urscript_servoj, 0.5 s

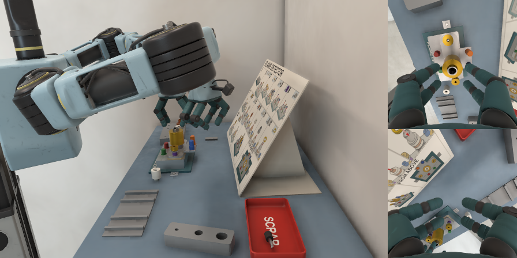R joints 111 48 -101 112 -75 90 42, 430 -166 166, 0 -1 -100, -94 -34 0, 27, tips 19 -22 110, 19 22 109, -19 22 109, -19 -22 109. L joints 110 26 -102 104 -73 82 35, 421 44 141, 0 -1 -100, 76 -65 0, 44, tips 19 30 131, 19 -30 131, -19 -30 131, -19 30 131. Torso joints 672. Base. Camera 82 -861 423, 39 87 -31, 90 -43 -8
servoj([1.9455, 0.8398, -1.7543, 1.9496, -1.3078, 1.5756, 0.7410]) # right
rq_move(192) # right
set_thumb([0.019, -0.022, 0.110]) # right
set_index([0.019, 0.022, 0.109]) # right
set_middle([-0.019, 0.022, 0.109]) # right
set_ring([-0.019, -0.022, 0.109]) # right
servoj([1.9217, 0.4527, -1.7855, 1.8208, -1.2798, 1.4360, 0.6122]) # left
rq_move(154) # left
set_thumb([0.019, 0.030, 0.131]) # left
set_index([0.019, -0.030, 0.131]) # left
set_middle([-0.019, -0.030, 0.131]) # left
set_ring([-0.019, 0.030, 0.131]) # left
set_torso([0.672])
set_base([0.000, 0.000, 0.0000])

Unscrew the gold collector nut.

rq_move(194) # right
set_index([0.019, 0.022, 0.110]) # right
set_middle([-0.019, 0.021, 0.109]) # right
set_ring([-0.019, -0.021, 0.109]) # right
servoj([1.9111, 0.4462, -1.8047, 1.8229, -1.2975, 1.4194, 0.6138]) # left
